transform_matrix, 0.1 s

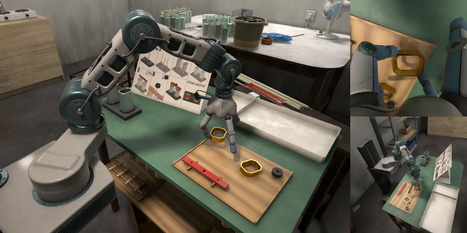R 545 -231 64, 0 0 -100, 82 -57 0, 62, tips 0 -41 157, 106 0 152, 0 40 157, -105 0 153. Base. Camera -123 -501 602, 68 48 -55, 58 -82 0
matrix: 0.568 0.823 0.001 0.545 0.823 -0.568 -0.001 -0.231 0.000 0.001 -1.000 0.064; gripper: 0.062; thumb: 0.000 -0.041 0.157; index: 0.106 0.000 0.152; middle: 0.000 0.040 0.157; ring: -0.105 0.000 0.153
base: 0.000 0.000 0.000

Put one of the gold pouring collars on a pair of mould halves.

matrix: 0.568 0.823 0.001 0.545 0.823 -0.568 -0.001 -0.230 0.000 0.001 -1.000 0.066; gripper: 0.048; thumb: 0.000 -0.033 0.155; index: 0.105 0.000 0.153; middle: 0.000 0.027 0.153
